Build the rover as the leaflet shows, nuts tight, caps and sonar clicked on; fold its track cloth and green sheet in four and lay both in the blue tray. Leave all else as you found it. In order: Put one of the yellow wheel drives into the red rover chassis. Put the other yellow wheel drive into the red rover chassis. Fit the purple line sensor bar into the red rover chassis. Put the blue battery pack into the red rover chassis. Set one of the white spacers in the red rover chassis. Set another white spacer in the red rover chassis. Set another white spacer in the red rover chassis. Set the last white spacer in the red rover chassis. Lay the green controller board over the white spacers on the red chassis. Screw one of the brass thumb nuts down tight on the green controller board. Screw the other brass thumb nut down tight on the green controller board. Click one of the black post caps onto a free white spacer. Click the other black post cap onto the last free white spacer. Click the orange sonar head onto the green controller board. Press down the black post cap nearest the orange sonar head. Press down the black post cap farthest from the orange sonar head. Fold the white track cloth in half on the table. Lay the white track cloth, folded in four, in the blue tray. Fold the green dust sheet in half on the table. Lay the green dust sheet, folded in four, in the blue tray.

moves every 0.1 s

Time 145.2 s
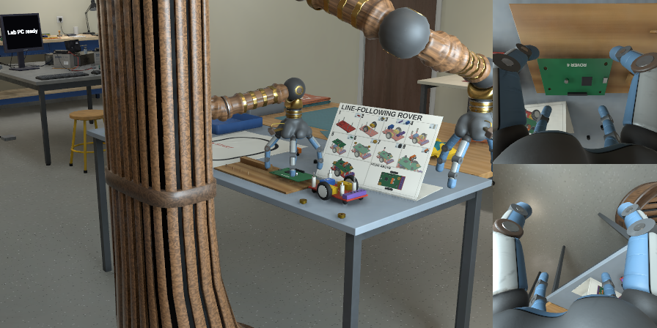C515 R656622666500600500436500577195t500390679i609500679m500609679r391500679e584521597 L541655809500600500400500510169t500594679i596500679m500405679r404500679e446591767

L498512500t500498500i497500500m500503500r503500500
L498513500t500497501i494500501m500507501r506500501
L499512500t500502499i501500499m500499499r499500499
L499509500501500500500t500499500i496500500m500504500r504500500
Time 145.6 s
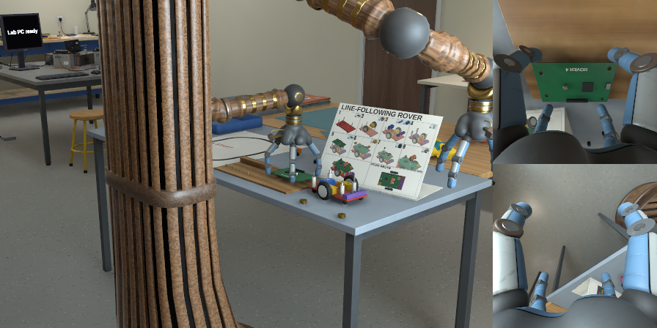C515 R656622666500600500436500577195t500390679i609500679m500609679r391500679e584521597 L541661809500600500400500510162t500592679i591500679m500410679r409500680e445591767

L499506500t500502499i502500499m500497499r498500499
hold
hold
hold
L499501500
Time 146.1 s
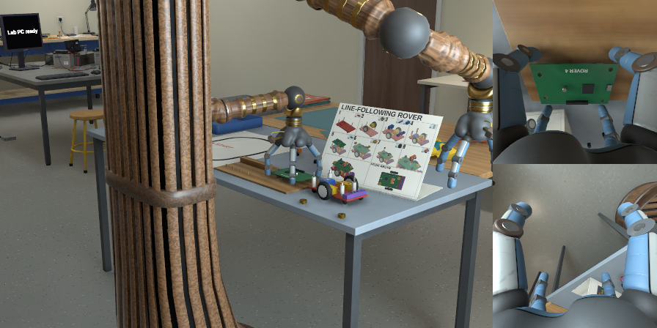C515 R656622666500600500436500577195t500390679i609500679m500609679r391500679e584521597 L541662809500600501400500510165t500593679i592500679m500408679r408500679e445591767

L498502499
hold
hold
L499499500
hold
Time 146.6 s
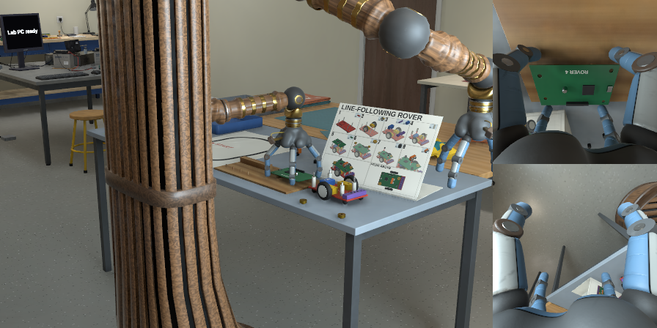C515 R656622666500600500436500577195t500390679i609500679m500609679r391500679e584521597 L541662809500600501400500510165t500593679i592500679m500408679r408500679e445591767

hold
Lt500492500i494500500m500506500r506500500
Lt500487500i489500500m500512500r511500500
Lt500488500i488500500m500513500r512500500
Lt500493500i489500500m500511500r511500500
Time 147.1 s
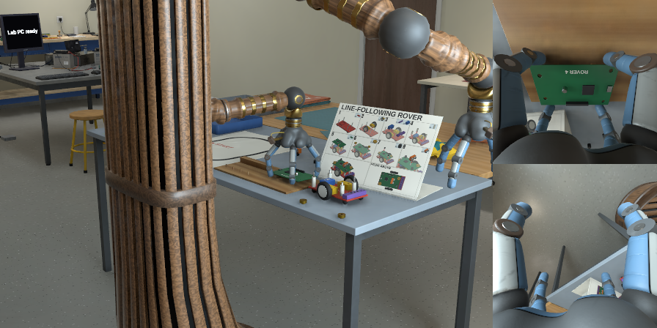C515 R656622666500600500436500577195t500390679i609500679m500609679r391500679e584521597 L541662809500600501400500510143t500581679i582500679m500419678r418500679e445591767

Lt500503500i495500500m500501500r501500500
Lt500505501i495500501m500506501r505500501
Lt500497501i487499500m501514500r514500500
Lt500489501i478499499m501523499r523500499
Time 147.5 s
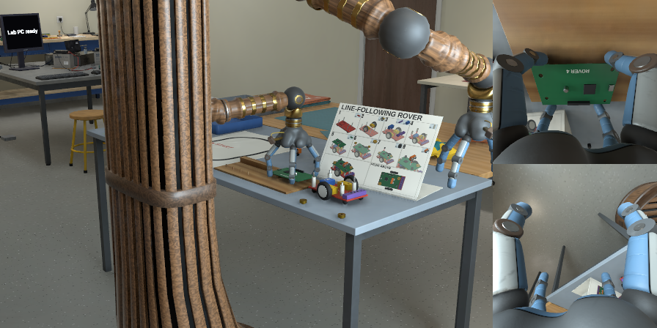C515 R656622666500600500436500577195t500390679i609500679m500609679r391500679e584521597 L541662809500600501400500510141t500584679i579502679m498423679r423499679e445591767

Lt500487500i477499498m502522498r521500498
Li479497499r517502499
Li481494499m506517499r515505499
Lt500493500i485491499m507514499r513507499
Lt500495501i488490500m508510500r510508500
L499498500t500497500i492490500m508507500r506509500
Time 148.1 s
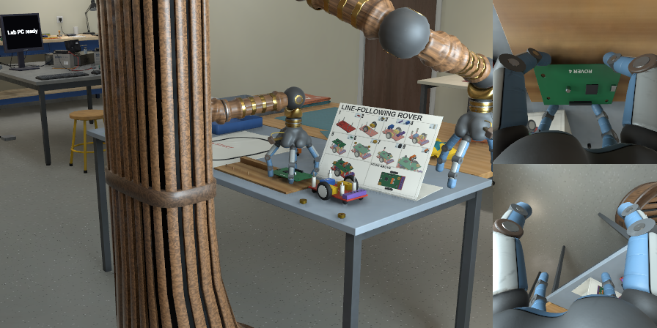C515 R656622666500600500436500577195t500390679i609500679m500609679r391500679e584521597 L541662809500600501400500510136t500582679i576505679m496426679r426497679e445591767

L499497500t500498500i492490500m509506500r505509500
L499496500t500496500i491490500m509508500r507509500
L499494500t500494500i488490499m509510499r510508499
L499492500t500493500i487490499m510512499r511509499
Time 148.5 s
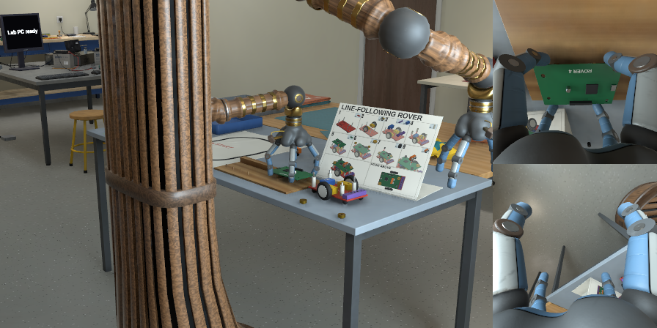C515 R656622666500600500436500577195t500390679i609500679m500609679r391500679e584521597 L541661809500600501400500510137t500583679i576503679m496425679r425498679e445591767

L498490500i486490499r512509499
L498488500i487490499m511512499r511510499
L499487500m511511499r510510499
L499489500
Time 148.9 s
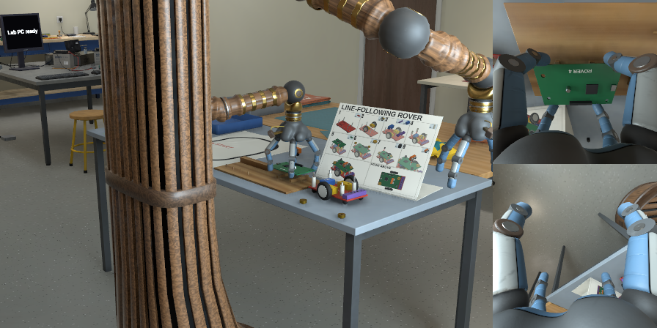C515 R656622666500600500436500577195t500390679i609500679m500609679r391500679e584521597 L541656809500600501400500510137t500582679i576503679m496426679r425499679e445591767

Lt500494500i488489499m512511499
hold
hold
Li488488499m512510499r509510499
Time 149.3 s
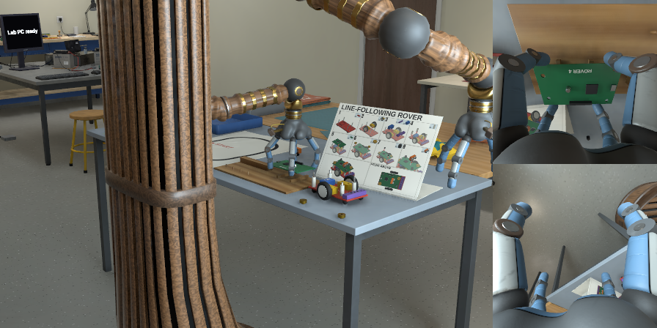C515 R656622666500600500436500577195t500390679i609500679m500609679r391500679e584521597 L541655809500600501400500510137t500583679i576503679m496426679r425499679e445591767

L499495500
L499487500
L499478499
L500471498e511499492
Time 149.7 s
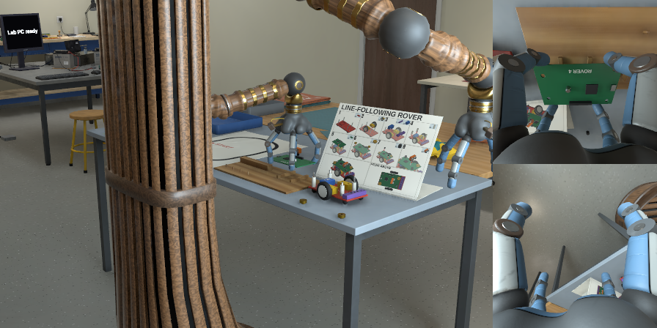C515 R656622666500600500436500577195t500390679i609500679m500609679r391500679e584521597 L541648809500600501400500510137t500582679i577503679m496425679r425498679e445591767

L502473497
L504481493
L506488490500501501500
L510491484500502501500
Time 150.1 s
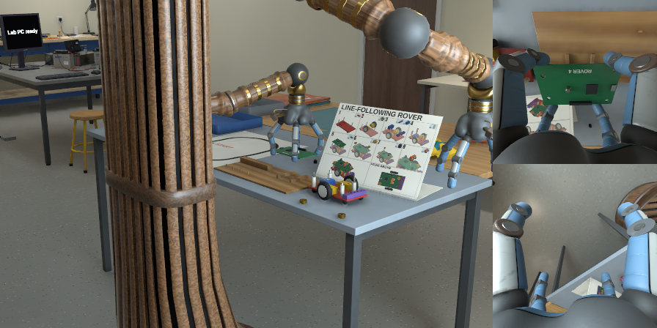C515 R656622666500600500436500577195t500390679i609500679m500609679r391500679e584521597 L544640805500600501401500511137t500582679i577503679m496425679r425498679e450590764

L514493479500502500500
L517494474500502500500
L518494471500502500500
L520495469500502500500
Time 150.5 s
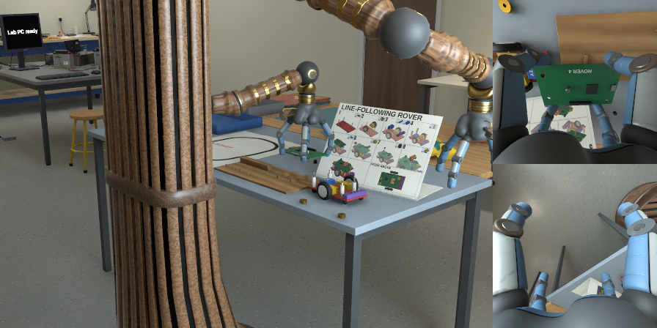C515 R656622666500600500436500577195t500390679i609500679m500609679r391500679e584521597 L552638793499600501401499514137t500582679i577503679m496425679r425498679e455589759

L521496469500502500500
L522496469500502500500
L520497471e519493481
L518497473500501499500e518493482
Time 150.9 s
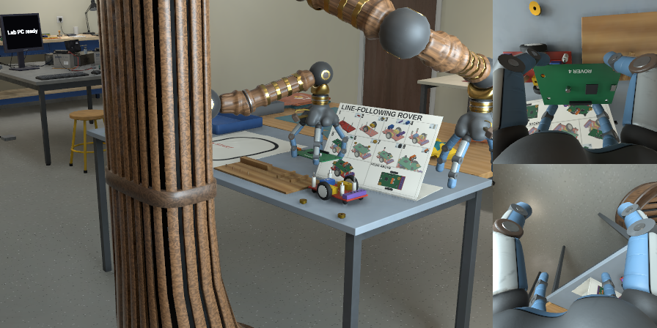C515 R656622666500600500436500577195t500390679i609500679m500609679r391500679e584521597 L562637780499600501401499516137t500582679i577503679m496425679r425498679e463587752

L517497474
L517497476
L518497476
L518498476500500500500
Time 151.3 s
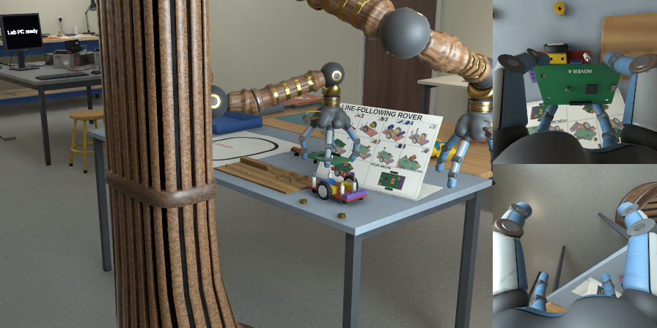C515 R656622666500600500436500577195t500390679i609500679m500609679r391500679e584521597 L570636769499600501401499516137t500582679i577503679m496425679r425498679e469584746

L516498479
L512498484
L506498490
L501499496
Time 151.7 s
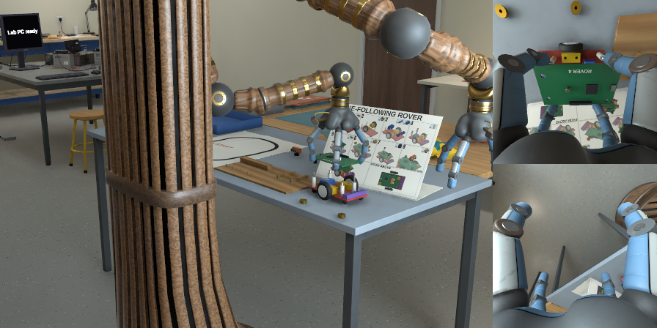C515 R656622666500600500436500577195t500390679i609500679m500609679r391500679e584521597 L575636762499600501401499516137t500582679i577503679m496425679r425498679e474582742

hold
hold
hold
hold
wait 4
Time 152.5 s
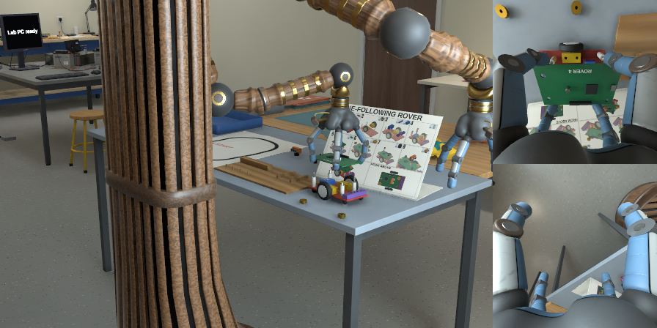C515 R656622666500600500436500577195t500390679i609500679m500609679r391500679e584521597 L575636762499600501401499517137t500582679i577503679m496425679r425498679e474582742

L498502500
L498505500
L498509500
L498511500500501499500
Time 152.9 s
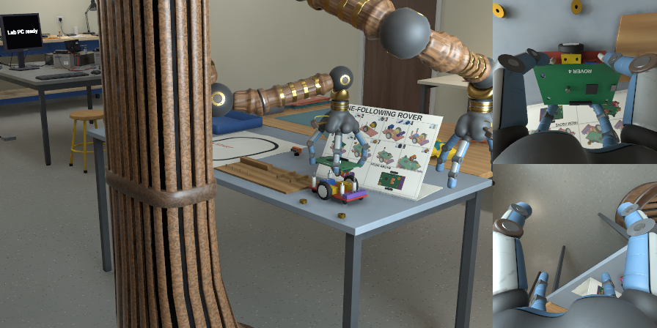C515 R656622666500600500436500577195t500390679i609500679m500609679r391500679e584521597 L575639762499600501401499517137t500582679i577503679m496425679r425498679e473582743

L498512500
L498513500
L498513500
L499511500e501499497
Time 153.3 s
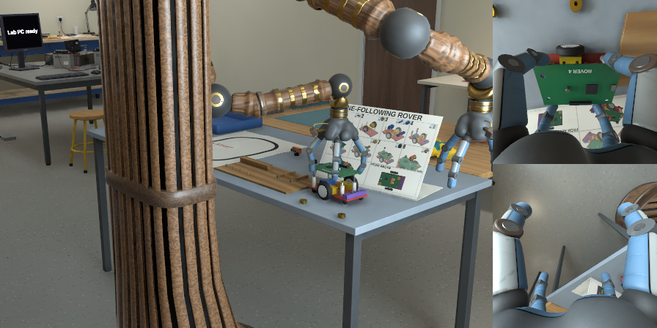C515 R656622666500600500436500577195t500390679i609500679m500609679r391500679e584521597 L575646762500600501402500517137t500582679i577503679m496425679r425498679e472583744

L499509500
L499506499
L498503500
hold
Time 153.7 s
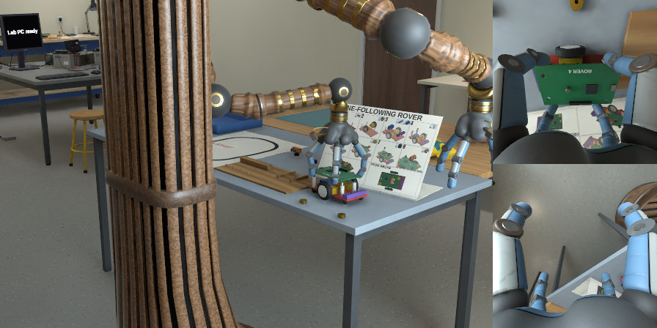C515 R656622666500600500436500577195t500390679i609500679m500609679r391500679e584521597 L575648762500600501402500517137t500582679i577503679m496425679r425498679e472583744

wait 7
L499499500
hold
L499500501
hold
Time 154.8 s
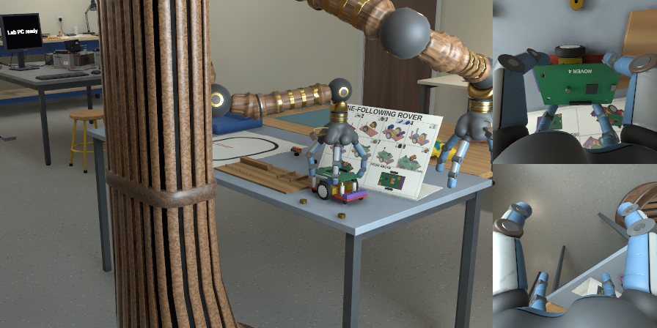C515 R656622666500600500436500577195t500390679i609500679m500609679r391500679e584521597 L575649762500600501402500517137t500582679i577503679m496425679r425498679e472583744

L499500500
hold
L499500500
hold
L498501500
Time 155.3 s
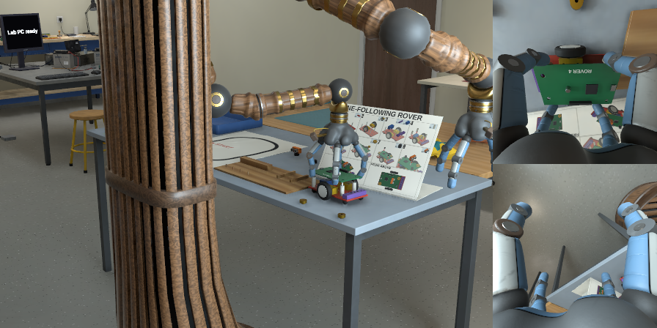C515 R656622666500600500436500577195t500390679i609500679m500609679r391500679e584521597 L575649762500600501402500517137t500582679i577503679m496425679r425498679e472583744

L498501500
L499501500
L499501500
hold
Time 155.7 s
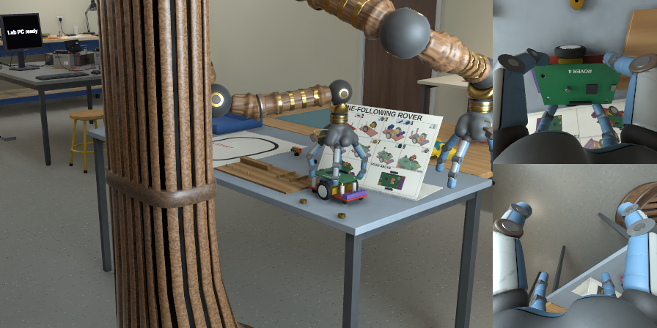C515 R656622666500600500436500577195t500390679i609500679m500609679r391500679e584521597 L575650762500600501402500517137t500582679i577503679m496425679r425498679e472583744

hold
hold
L499500501
L499501501
L498502500
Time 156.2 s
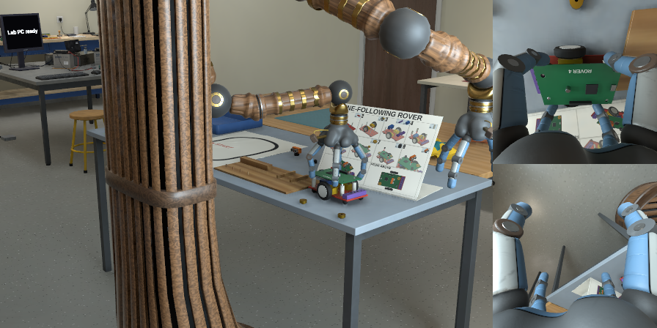C515 R656622666500600500436500577195t500390679i609500679m500609679r391500679e584521597 L575650762500600501402500517138t500583679i577503679m496425679r425499679e472583744

L498502500
L499502500
L499502500
L499502500t499495500
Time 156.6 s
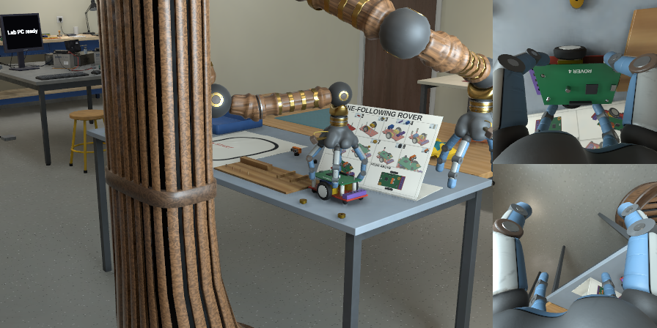C515 R656622666500600500436500577195t500390679i609500679m500609679r391500679e584521597 L575652762500600501401500517138t500583679i577503679m496425679r425499679e472583744

L498502500
L498501500t499494500
L498501500
L499501500
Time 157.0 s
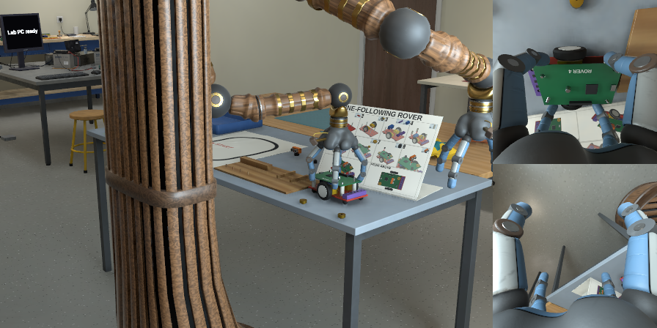C515 R656622666500600500436500577195t500390679i609500679m500609679r391500679e584521597 L575653762500600501402500517138t500583679i577503679m496425679r425499679e472583744

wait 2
Lt499495500i488489499
Lt499496501i491492500m508508500r507504500
Lt500499500i497497500m503503500r502502500
Lt500501500i501500500m500499500r499500500
Li501500500m500499500r498501500
Lt500502500i502499500m501498500r498501500
Lt500502500i503499500m501497500r497501500
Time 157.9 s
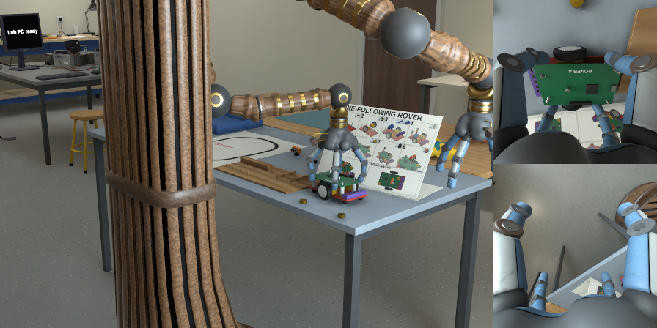C515 R656622666500600500436500577195t500390679i609500679m500609679r391500679e584521597 L575653762500600501402500517142t500585679i579504679m495423679r423498679e472583744

Lt500505500i507498500m502492500r492501500
Lt500511500i514496500m503485500r486502500
Lt500511500m503486500r486502500
Lt500504500r491501500
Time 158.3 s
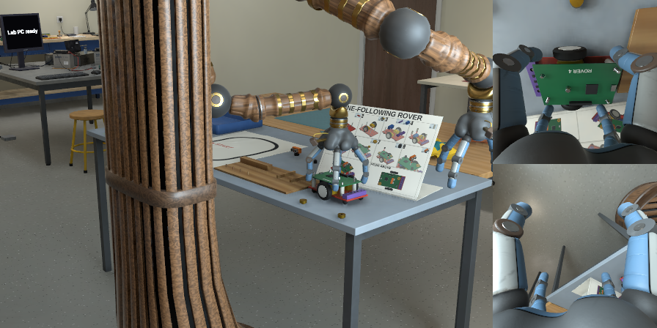C515 R656622666500600500436500577195t500390679i609500679m500609679r391500679e584521597 L575653762500600501402500517167t500596679i592501679m499409679r409500679e472583744

Lt500498500
Lm501499500
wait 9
L498495501
L498491501
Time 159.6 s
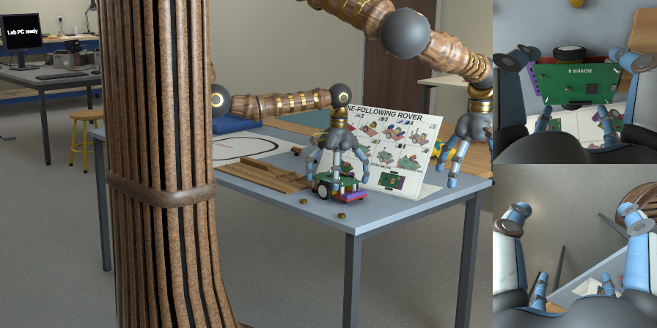C515 R656622666500600500436500577195t500390679i609500679m500609679r391500679e584521597 L575652763500600501402500517166t500593679i593500679m500407679r407500679e472583744

L498486500
L499482500
L499479500
L499479500
